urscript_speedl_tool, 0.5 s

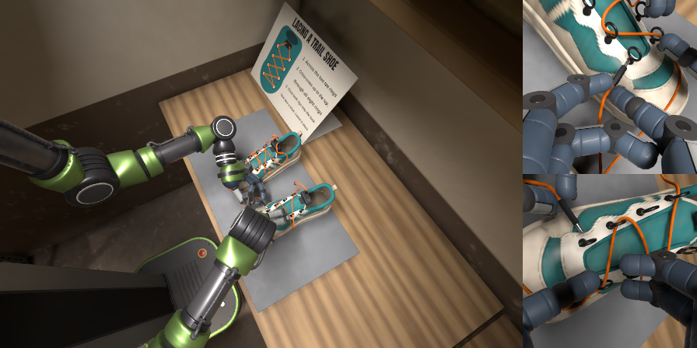R 34 701 176, 49 79 37, 83 -55 7, 15, tips 0 -16 129, 12 16 131, -12 15 131. L -8 720 240, 64 61 -47, -49 -15 -86, 0, tips 0 8 145, 12 -6 145, -12 22 98. Base. Camera 800, 0 91 41, 100 0 0

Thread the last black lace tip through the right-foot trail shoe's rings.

speedl(in_tool([0.000, 0.000, -0.001, 0.00, 0.00, 0.00]), a=5) # right
rq_move(225) # right
set_thumb([0.000, 0.000, 0.000]) # right
set_index([0.000, 0.000, 0.000]) # right
set_middle([0.000, 0.000, 0.000]) # right
speedl(in_tool([0.000, 0.001, 0.000, 0.00, 0.00, 0.00]), a=5) # left
rq_move(255) # left
set_thumb([0.000, 0.000, 0.000]) # left
set_index([0.000, 0.000, 0.000]) # left
set_middle([0.000, 0.000, 0.000]) # left
set_base([0.000, 0.000, 0.000])
